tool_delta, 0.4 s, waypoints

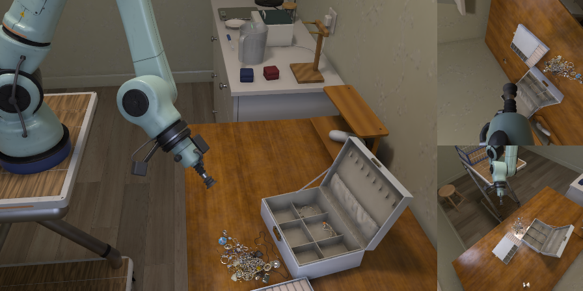R -14 513 547, 61 67 -42, -60 74 32, 40. Camera 840, 0 61 79, 100 0 0

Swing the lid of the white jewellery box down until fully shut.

R423468553516493456500
